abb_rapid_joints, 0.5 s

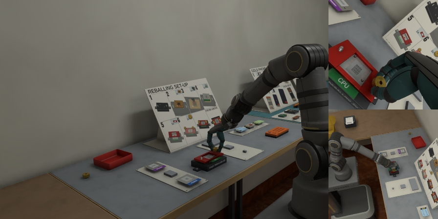R joints 29 8 10 120 35 20 -52, 480 -97 52, 0 0 -100, 100 3 0, 17, tips 13 24 104, 18 54 105, 3 53 105. Torso joints 391. Base. Camera -229 838 487, 71 -67 -23, -69 -72 -5
MoveAbsJ [29.5,8.2,10.0,120.4,35.2,20.3,-51.8], vmax, fine, tool0;
g_MoveTo 17.1;
Set_thumb [12.9,23.8,104.1];
Set_index [18.1,53.5,105.3];
Set_middle [3.4,53.3,104.6];
Set_torso [391.2];
Set_base [0.0,0.0,0.0];

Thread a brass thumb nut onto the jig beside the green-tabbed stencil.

MoveAbsJ [1.2,6.5,-11.7,122.5,-16.4,15.3,23.7], vmax, fine, tool0;
g_MoveTo 2.2;
Set_thumb [14.5,40.9,98.5];
Set_index [17.3,43.0,101.1];
Set_middle [4.1,48.7,102.6];
Set_base [0.0,-0.1,0.0];
